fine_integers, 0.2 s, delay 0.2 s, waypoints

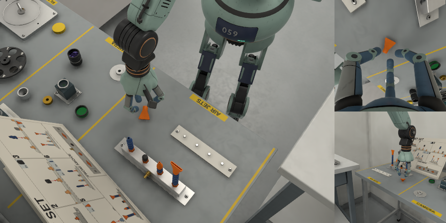R 500 -178 51, 5 -1 -100, 25 -97 2, 28, tips 0 -32 147, 18 11 146, -12 7 146. Camera 919 58 842, -46 -17 -87, -35 94 0
50015,-17795,5069,31006,3991,789,2827,0,-3184,14677,1790,1053,14610,-1198,684,14638

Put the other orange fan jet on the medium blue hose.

49896,-17952,4027,31105,4418,90,2846,0,-3241,14594,1789,1063,14606,-1223,678,14670
